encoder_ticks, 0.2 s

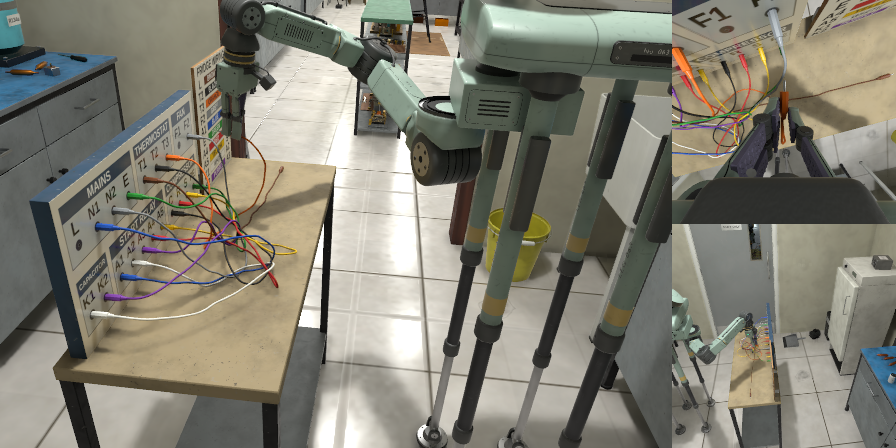R joints 66 106 -66 106 106 -105 62, 682 -87 1007, 13 -5 -99, -30 -95 1, 10. Torso joints 595. Base. Camera 364 1019 1410, 6 -87 -49, -99 -10 4
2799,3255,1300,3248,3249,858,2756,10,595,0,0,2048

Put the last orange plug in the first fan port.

2738,3233,1279,3226,3225,879,2651,0,595,0,0,2048
